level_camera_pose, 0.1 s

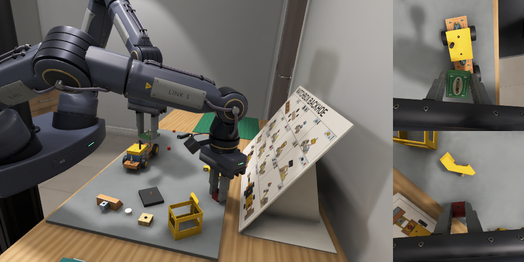R 76 341 493, 0 100 0, -61 0 79, 22. L -135 272 685, 0 100 0, -90 1 45, 40. Base. Camera 369, 2 35 94, 100 -7 0
R519585373500600500439500579022 L466568421500600500410501545040 B500500500

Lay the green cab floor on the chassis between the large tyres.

R519585373500600500439500579018 L464569420500600499403500525037
